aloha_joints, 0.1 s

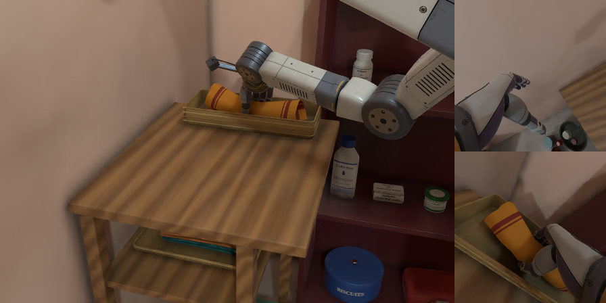R joints 27 26 10 66 -19 -76 68, 573 -601 20, 10 -8 -99, 11 -99 9, 31, tips 20 19 124, 21 66 125, 4 63 125, -13 63 123, -28 68 109. L joints 109 -6 -69 56 62 -98 57, 618 -103 502, 0 0 -100, -100 0 0, 96, tips 15 12 123, 21 -106 124, 4 -106 125, -13 -107 122, -28 -104 102. Torso joints 718. Camera 270 531 538, 27 -84 -47, -95 -30 -1
[1.908, -0.111, -1.206, 0.974, 1.090, -1.710, 0.995, 1.00, 0.015, 0.012, 0.123, 0.021, -0.106, 0.124, 0.004, -0.106, 0.125, -0.013, -0.107, 0.122, -0.028, -0.104, 0.102, 0.470, 0.448, 0.177, 1.156, -0.325, -1.326, 1.189, 0.32, 0.020, 0.019, 0.124, 0.021, 0.066, 0.125, 0.004, 0.063, 0.125, -0.013, 0.063, 0.123, -0.028, 0.068, 0.109, 0.718]

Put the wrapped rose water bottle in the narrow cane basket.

[1.909, -0.112, -1.206, 0.972, 1.090, -1.710, 0.994, 1.00, 0.015, 0.012, 0.123, 0.021, -0.106, 0.124, 0.004, -0.106, 0.125, -0.013, -0.107, 0.122, -0.028, -0.104, 0.102, 0.471, 0.448, 0.175, 1.151, -0.327, -1.324, 1.190, 0.30, 0.016, 0.018, 0.125, 0.021, 0.077, 0.126, 0.004, 0.077, 0.126, -0.013, 0.076, 0.123, -0.029, 0.083, 0.110, 0.718]
